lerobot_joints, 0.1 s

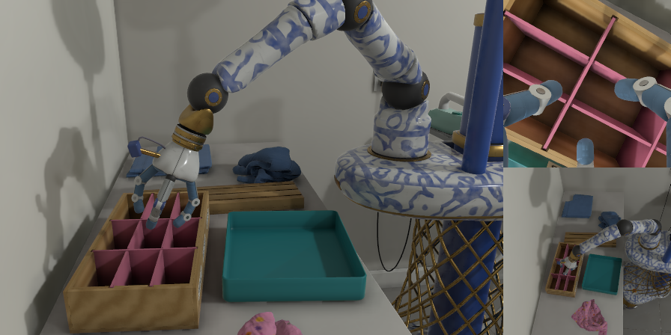R joints -45 50 -23 78 19 30 110, 643 322 147, 43 12 -90, 2 -99 -13, 64, tips 0 -34 147, 32 18 146, -44 23 145. Torso joints 552. Base. Camera 492 1099 504, -4 -95 -32, -100 5 -1
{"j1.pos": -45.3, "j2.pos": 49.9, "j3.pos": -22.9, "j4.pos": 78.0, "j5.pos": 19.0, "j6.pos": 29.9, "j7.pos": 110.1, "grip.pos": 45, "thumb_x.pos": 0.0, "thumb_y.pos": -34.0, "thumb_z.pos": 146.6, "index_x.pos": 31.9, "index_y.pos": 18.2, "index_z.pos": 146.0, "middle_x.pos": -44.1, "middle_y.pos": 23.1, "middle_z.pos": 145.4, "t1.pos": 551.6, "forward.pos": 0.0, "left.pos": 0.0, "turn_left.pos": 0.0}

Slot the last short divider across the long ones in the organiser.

{"j1.pos": -47.3, "j2.pos": 42.7, "j3.pos": -22.4, "j4.pos": 90.1, "j5.pos": 19.8, "j6.pos": 18.1, "j7.pos": 108.8, "grip.pos": 37, "thumb_x.pos": 0.0, "thumb_y.pos": -34.4, "thumb_z.pos": 146.5, "index_x.pos": 29.5, "index_y.pos": 17.1, "index_z.pos": 146.4, "middle_x.pos": -29.7, "middle_y.pos": 16.9, "middle_z.pos": 146.9, "t1.pos": 551.7, "forward.pos": 0.1, "left.pos": 0.2, "turn_left.pos": 0.0}
